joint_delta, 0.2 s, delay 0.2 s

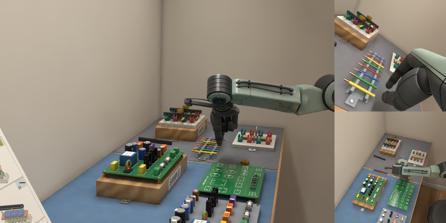R joints -22 35 63 -51 -112 100, 662 58 925, 2 -24 -97, -2 -97 24, 1, tips 20 42 148, 21 71 150, 8 52 90, -14 48 79. Torso joints 707. Base. Camera 399 1483 1320, 30 -93 -21, -95 -31 2

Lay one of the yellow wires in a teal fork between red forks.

R501525426520501567501t500500500i500500500m500500500r500500500
